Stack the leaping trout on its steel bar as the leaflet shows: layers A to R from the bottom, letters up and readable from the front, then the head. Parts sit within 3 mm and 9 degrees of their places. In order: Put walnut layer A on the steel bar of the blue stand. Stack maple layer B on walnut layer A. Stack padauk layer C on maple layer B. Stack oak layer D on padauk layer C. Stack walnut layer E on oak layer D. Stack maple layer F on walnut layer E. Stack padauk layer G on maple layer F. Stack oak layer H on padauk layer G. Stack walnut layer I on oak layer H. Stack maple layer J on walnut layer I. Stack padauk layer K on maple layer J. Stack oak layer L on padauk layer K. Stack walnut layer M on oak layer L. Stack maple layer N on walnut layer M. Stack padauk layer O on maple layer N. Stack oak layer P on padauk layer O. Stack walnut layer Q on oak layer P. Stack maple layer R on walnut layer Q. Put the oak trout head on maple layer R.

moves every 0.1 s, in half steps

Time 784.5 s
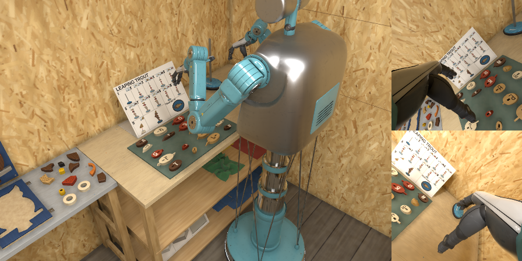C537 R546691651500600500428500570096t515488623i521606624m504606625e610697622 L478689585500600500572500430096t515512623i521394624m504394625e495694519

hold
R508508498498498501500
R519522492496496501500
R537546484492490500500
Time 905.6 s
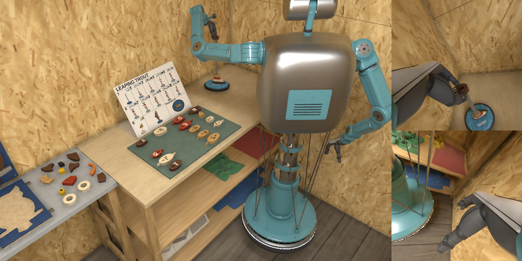C537 R684830608495596473470525592096t515488623i521606624m504606625e704719560 L519688734533594493478500403012t516473625i515436626m507456567e498675649

L500512500
L500512500
L500508500
hold
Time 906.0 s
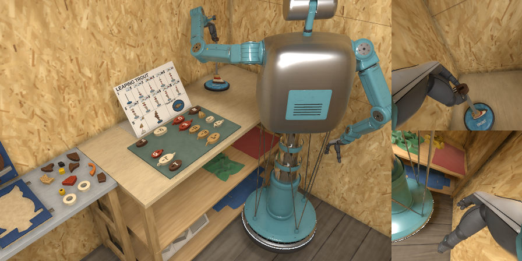C537 R684830608495596473470525592096t515488623i521606624m504606625e704719560 L519691733533594493478500403012t516473625i515436626m507456567e497676649

hold
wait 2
L500506500
L500514500
L500528500
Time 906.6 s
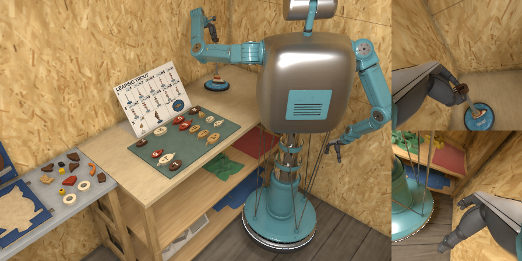C537 R684830608495596473470525592096t515488623i521606624m504606625e704719560 L519693733533594493478500403012t516473625i515436626m507456567e497676648

L500540500e494512487
L500560500
L500574500
L500584500
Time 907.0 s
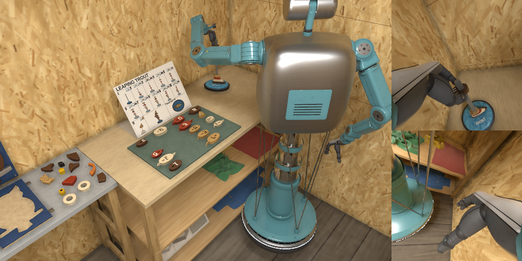C537 R684830608495596473470525592096t515488623i521606624m504606625e704719560 L519705733533594493477500403012t516474625i515436626m507456567e497681646

L500588500
L500590500
L500590500
L500590500
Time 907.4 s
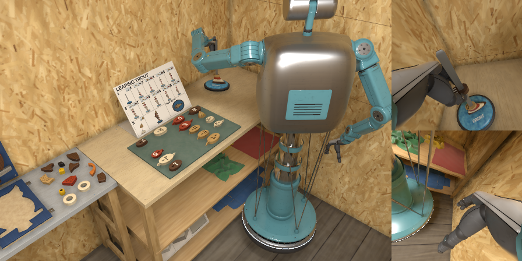C537 R684830608495596473470525592096t515488623i521606624m504606625e704719560 L519724733533594492477500403012t516474625i515436626m507456567e498688643

L500588500
L500586500
L500582500
L500566500
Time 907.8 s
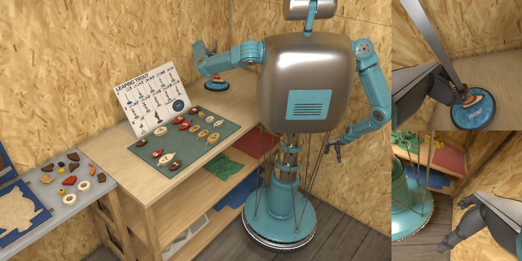C537 R684830608495596473470525592096t515488623i521606624m504606625e704719560 L519742733533594492477500403012t516474625i515436626m507456567e502695643

L500546500
L500528500m500500501
L500516500
hold
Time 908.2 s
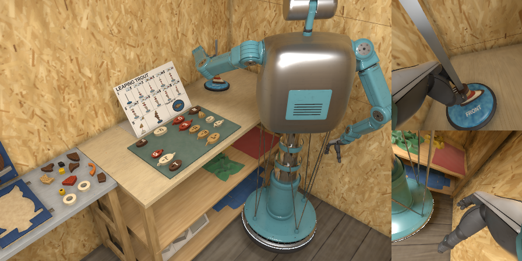C537 R684830608495596473470525592096t515488623i521606624m504606625e704719560 L519749734533594493478500403012t516473625i515436626m507456568e505697644

hold
Lt500495499i500504499
Lt499499500i500498501m499501504
Lt499512502i500486502m499498524
L500502500t499523502i502471501m497479547
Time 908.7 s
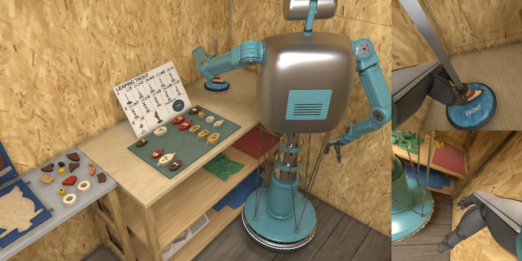C537 R684830608495596473470525592096t515488623i521606624m504606625e704719560 L519749733533594493478500403022t515480626i515427628m506458584e505697644

Lt500534498i504466498m496444549
Lt500526497i505475497m499447531
L501512496498502501500t500516496i504486497m499459514
Lt500507498m501482500
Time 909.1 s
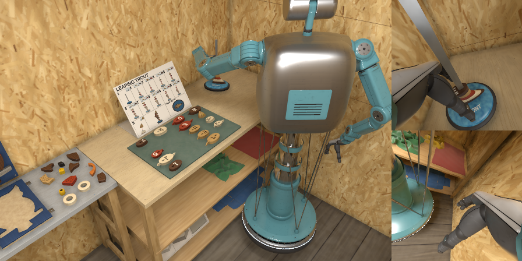C537 R684830608495596473470525592096t515488623i521606624m504606625e704719560 L519750733533594493477500403094t515510624i520397625m504404626e505697644

Lm501489499
Lm501493500
hold
L498498501t500497501i500507501m500504500
